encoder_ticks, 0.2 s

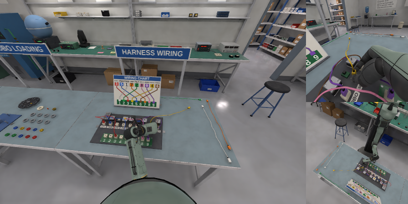R joints -12 6 109 -46 -85 107, 635 -43 854, 63 -3 -77, 0 -100 3, 4, tips 19 39 148, 21 70 150, 8 54 76, -13 52 68. Torso joints 593. Base. Head -6 42. Camera 113 -8 1580, 74 -7 -67, -10 -100 0
1909,2113,3288,1527,1076,3260,4,19,39,148,21,70,150,8,54,76,-13,52,68,593,0,0,2048,1983,2526

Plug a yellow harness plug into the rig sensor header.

1911,2111,3284,1527,1081,3264,0,20,47,147,22,63,148,8,54,76,-13,52,68,593,0,0,2048,1982,2526
